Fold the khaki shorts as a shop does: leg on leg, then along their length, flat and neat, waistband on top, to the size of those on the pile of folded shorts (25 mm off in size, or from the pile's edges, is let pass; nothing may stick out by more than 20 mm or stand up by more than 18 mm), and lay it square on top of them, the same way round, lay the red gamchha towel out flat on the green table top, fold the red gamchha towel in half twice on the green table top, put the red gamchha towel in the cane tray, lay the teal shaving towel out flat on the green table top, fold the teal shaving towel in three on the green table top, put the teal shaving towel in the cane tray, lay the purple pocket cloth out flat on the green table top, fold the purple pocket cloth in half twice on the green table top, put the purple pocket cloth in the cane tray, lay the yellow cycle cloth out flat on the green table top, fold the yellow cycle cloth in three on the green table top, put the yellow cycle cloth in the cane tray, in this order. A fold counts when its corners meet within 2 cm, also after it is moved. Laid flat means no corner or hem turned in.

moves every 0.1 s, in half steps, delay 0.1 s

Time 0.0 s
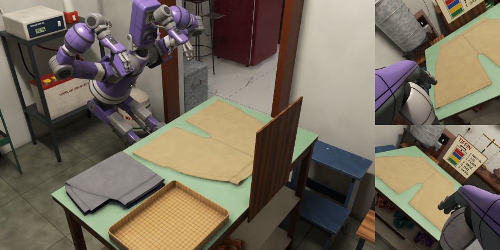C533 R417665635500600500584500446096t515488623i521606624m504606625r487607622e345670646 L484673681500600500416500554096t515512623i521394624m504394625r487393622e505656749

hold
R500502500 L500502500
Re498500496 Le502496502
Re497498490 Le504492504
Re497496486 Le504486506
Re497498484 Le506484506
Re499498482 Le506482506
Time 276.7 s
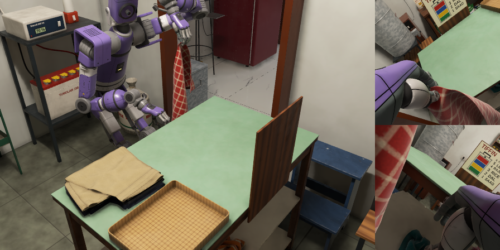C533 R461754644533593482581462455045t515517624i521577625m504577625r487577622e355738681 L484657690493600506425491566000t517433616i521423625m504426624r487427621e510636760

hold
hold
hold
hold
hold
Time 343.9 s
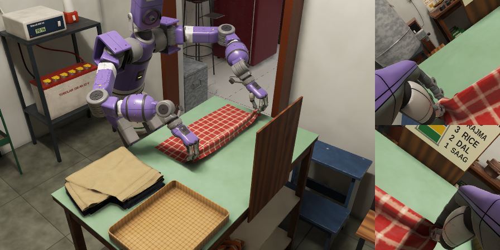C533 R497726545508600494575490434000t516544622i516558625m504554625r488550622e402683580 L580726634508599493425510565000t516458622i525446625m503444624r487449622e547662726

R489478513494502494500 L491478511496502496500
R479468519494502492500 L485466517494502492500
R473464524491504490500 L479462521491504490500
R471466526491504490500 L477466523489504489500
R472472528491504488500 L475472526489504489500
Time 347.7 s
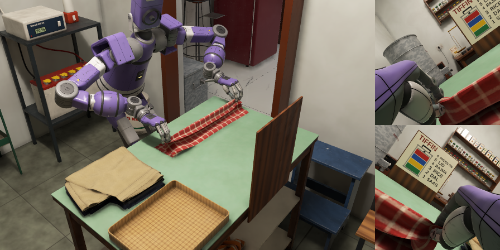C533 R471722570540583461559444442000t516543622i516558625m504554625r488550622e365677590 L557722658541583461440556557000t516457622i525446625m503444625r487449622e539673761

R517466485513500513500 L517466483513500513500
R519466481513500513500 L519464483513500513500
R519464481513500513500e521490487 L519466481513500513500
R521466479513500513500 L523466479513500513500e513464477
R523470479513500513500 L523470479513500513500
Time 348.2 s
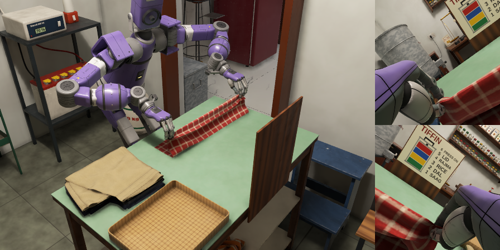C533 R476713566530591470565458437000t516543622i516558625m504554625r488550622e370675587 L561714653530591471435542563000t516457622i525446625m503444625r487449622e542666757

R525476476513500513500 L525474478513500513500
R525482476513500513500 L525484476513500513500
R527494476513500513500 L527494474511500513500
R529504474513500511500 L528502472511500513500
R530510470511500511500 L530508470511500511500
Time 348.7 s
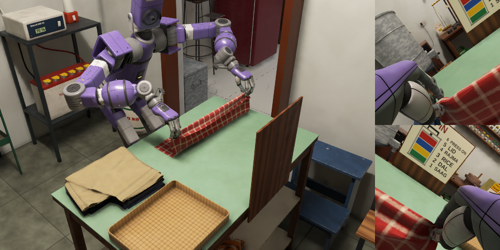C533 R482711560519596482569473433000t516544622i516558625m504554625r488550622e380677583 L567711647519596481431527567000t516457622i525446625m503444625r487449622e544660748

R532516468511500511500 L532514470511500511500
R530520472511500511500 L530522472511500511500
R527524476511500511500 L527524476511500511500
R515524485509500510500 L515524485509500510500
R506524494506500508500 L506524494506500506500e503496478
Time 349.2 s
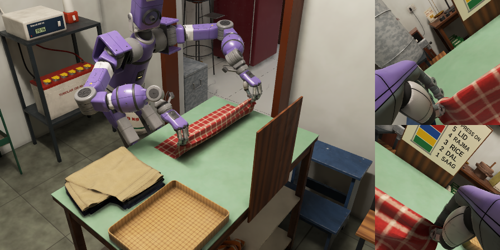C533 R489716554509599491571487431000t516544622i516558625m504554625r488550622e391681581 L574716641509599491429513569000t516457622i525446625m503444625r487449622e546660738

R494524504502500502500 L494526506
R485526515498500498500 L485526515
R477528521496500496500 L477530521498500498500
R475528524 L475528524496500496500
R477528521498500496500 L477528523
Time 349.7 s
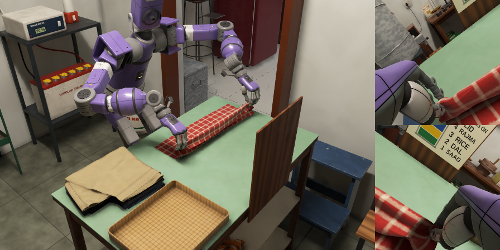C533 R485723557510599491571487431000t516544622i516558625m504554625r488550622e387682582 L570723645510599490429514569000t516457622i525446625m503444625r487449622e546662740

R477528519 L479528521498500498500
R479528519498500498500 L479528521498500498500
R479526519498500498500e476494505 L481524519498500498500
R483522517498500498500 L483522517498500498500
R487514511498500498500 L487516511
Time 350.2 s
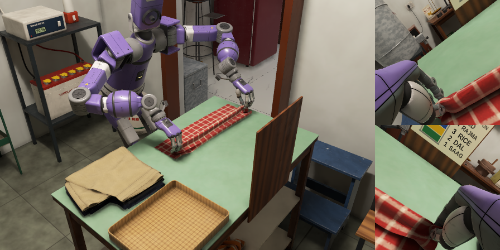C533 R480729562512599488571483431000t516544622i516558625m504554625r488550622e380682584 L565729650512599488429517569000t516457622i525446625m503444625r487449622e545666746

R494508506 L494508506
R498502502 L498502502500500500500
hold
hold
R500492498502500502500 L502498500
R500482498 L502494498
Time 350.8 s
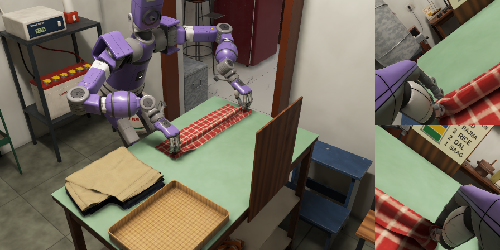C533 R479730563512599488571483432000t516544622i516558625m504554625r488550622e380682584 L564730651512599488429517569000t516457622i525446625m503444625r487449622e545667746

R504470496504500504500 L502492498502500502500
R506464494506500508500 L504490496
R510464491506500508500 L504490496502500502500
R511468489506500508500 L504492496502500502500
R513470487506500506500 L504492498502500502500
